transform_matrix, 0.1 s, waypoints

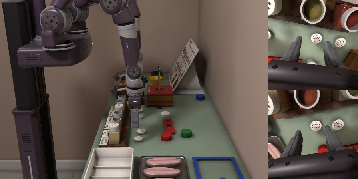R 359 -225 90, -2 -1 -100, 1 100 -1, 56. L 352 14 88, -1 0 -100, 1 100 0, 56. Base. Camera 415 -1521 649, -4 95 -31, 100 3 -3
right matrix: -1.000 0.012 -0.018 0.359 0.012 1.000 -0.006 -0.225 0.018 -0.006 -1.000 0.090; gripper: 0.056
left matrix: -1.000 0.009 -0.008 0.352 0.009 1.000 0.004 0.014 0.008 0.004 -1.000 0.088; gripper: 0.056
base: 0.000 0.000 0.000

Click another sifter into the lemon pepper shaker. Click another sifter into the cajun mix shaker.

right matrix: -1.000 0.003 -0.012 0.368 0.003 1.000 -0.002 -0.217 0.012 -0.002 -1.000 0.053
left matrix: -1.000 0.015 -0.008 0.364 0.015 1.000 0.004 0.031 0.008 0.004 -1.000 0.050
base: -0.001 -0.001 0.000
